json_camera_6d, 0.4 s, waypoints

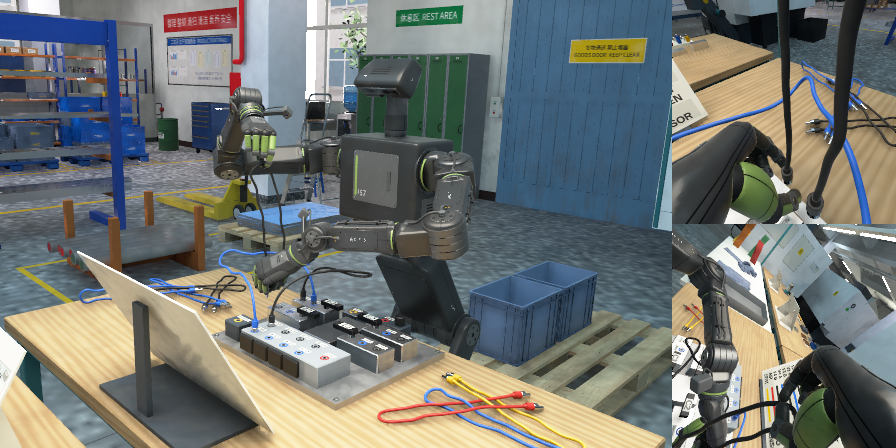R -169 -133 1475, 2 100 -9, 40 -9 -91, 0, tips 17 34 107, 19 50 108, 7 45 63, -10 43 56, -22 42 51. L -168 156 1546, -14 68 72, 97 -5 23, 15, tips 15 -26 124, 15 -68 126, 6 -43 74, -10 -40 66, -21 -39 60. Base. Camera 612, 3 -97 -23
{"right": {"position": [-0.169, -0.133, 1.475], "rotation": [0.918, 0.017, 0.396, 0.396, -0.092, -0.914], "gripper": 0.000, "thumb": [0.017, 0.034, 0.107], "index": [0.019, 0.050, 0.108], "middle": [0.007, 0.045, 0.063], "ring": [-0.010, 0.043, 0.056], "little": [-0.022, 0.042, 0.051]}, "left": {"position": [-0.168, 0.156, 1.546], "rotation": [-0.193, -0.736, 0.649, 0.971, -0.050, 0.232], "gripper": 0.015, "thumb": [0.015, -0.026, 0.124], "index": [0.015, -0.068, 0.126], "middle": [0.006, -0.043, 0.074], "ring": [-0.010, -0.040, 0.066], "little": [-0.021, -0.039, 0.060]}, "base": [0.000, 0.000, 0.000]}

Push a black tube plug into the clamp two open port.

{"right": {"position": [-0.169, -0.133, 1.475], "rotation": [0.918, 0.017, 0.396, 0.396, -0.092, -0.914], "gripper": 0.000, "thumb": [0.018, 0.042, 0.103], "index": [0.021, 0.042, 0.103], "middle": [0.007, 0.045, 0.063], "ring": [-0.010, 0.043, 0.056], "little": [-0.021, 0.041, 0.051]}, "left": {"position": [-0.172, 0.156, 1.545], "rotation": [-0.193, -0.736, 0.649, 0.971, -0.050, 0.232], "gripper": 0.015, "thumb": [0.015, -0.026, 0.125], "index": [0.015, -0.068, 0.126], "middle": [0.006, -0.044, 0.074], "ring": [-0.010, -0.040, 0.065], "little": [-0.021, -0.039, 0.060]}, "base": [0.000, 0.000, 0.000]}
